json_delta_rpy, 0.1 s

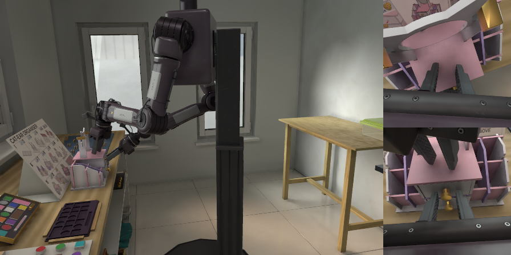R 452 4 832, 78 30 -55, 36 -93 0, 30. L 501 27 872, 34 -3 -94, -8 -100 0, 29. Base. Camera -156 1171 1251, 17 -96 -22, -98 -17 -3

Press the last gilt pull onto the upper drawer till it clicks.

{"right": {"position": {"x": -11.8, "y": -3.9, "z": 16.6}, "grip": 0.36}, "left": {"position": {"x": -9.7, "y": 6.1, "z": 17.5}}, "base": {"forward": 0.3, "left": 0.1, "turn_left": 0.0}}
